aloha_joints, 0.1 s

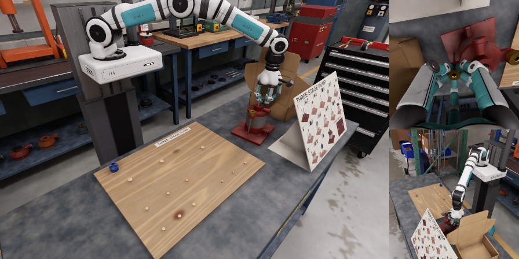R joints -40 65 49 0 66 -168, 614 466 149, 0 0 -100, -88 -47 0, 21, tips 0 -18 147, 17 -5 147, 11 15 146, -11 16 147, -18 -5 146. Torso joints 786. Base. Camera 1030 -377 609, -59 56 -59, 68 73 1
[-0.697, 1.141, 0.857, 0.001, 1.145, -2.936, 0.14, 0.000, -0.018, 0.147, 0.017, -0.005, 0.147, 0.011, 0.015, 0.146, -0.011, 0.016, 0.147, -0.018, -0.005, 0.146, 0.786, 0.000, 0.000, 0.000]

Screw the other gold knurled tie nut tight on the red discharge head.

[-0.696, 1.146, 0.851, 0.000, 1.143, -2.936, 0.04, 0.001, 0.000, 0.137, -0.007, 0.002, 0.131, -0.003, -0.006, 0.131, 0.002, -0.006, 0.132, 0.003, 0.003, 0.132, 0.786, 0.000, 0.000, 0.000]
